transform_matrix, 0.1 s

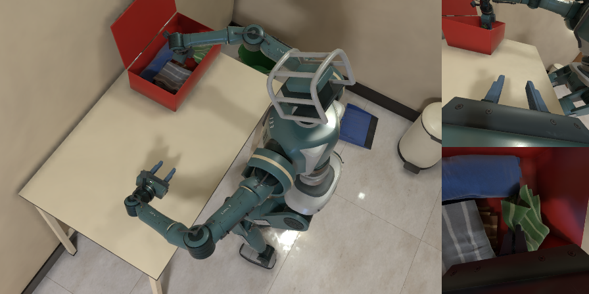R 618 -217 71, 1 -49 -87, 2 -87 49, 3. L 397 302 103, 1 -96 -29, -100 0 -1, 45. Base. Camera -70 940 1758, 18 -44 -88, -86 -50 7
right matrix: 1.000 0.023 0.008 0.618 0.024 -0.873 -0.487 -0.217 -0.004 0.487 -0.874 0.071; gripper: 0.003
left matrix: -0.006 -1.000 0.007 0.397 -0.285 -0.005 -0.958 0.302 0.958 -0.007 -0.285 0.103; gripper: 0.045
base: 0.000 0.000 0.000

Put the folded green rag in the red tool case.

right matrix: 1.000 0.023 0.008 0.618 0.024 -0.864 -0.504 -0.210 -0.005 0.504 -0.864 0.060; gripper: 0.001
